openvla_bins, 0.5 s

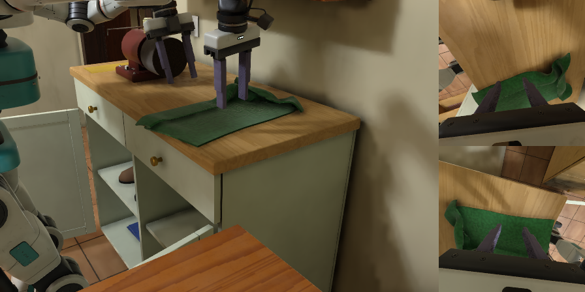R 31 -114 949, 1 85 53, -74 37 -56, 59. L -105 -196 1125, 23 95 22, 88 -30 37, 61. Camera 1226, 1 -91 -41

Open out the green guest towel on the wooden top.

124 130 126 131 144 143 118 125 130 124 115 108 118 121
